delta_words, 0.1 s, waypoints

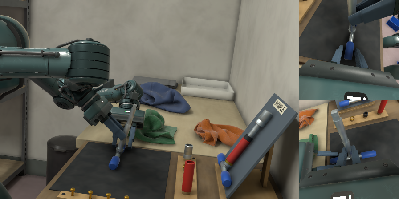R -46 343 1003, 75 66 -6, -8 0 -100, 16. L -47 400 1072, -6 67 -74, -100 0 8, 37. Base. Camera 420, 2 23 97, 100 -10 0

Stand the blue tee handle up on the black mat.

R right 1 down 2 away 1 tipaway 0 close 16 L away 1 cw 1 B500500500
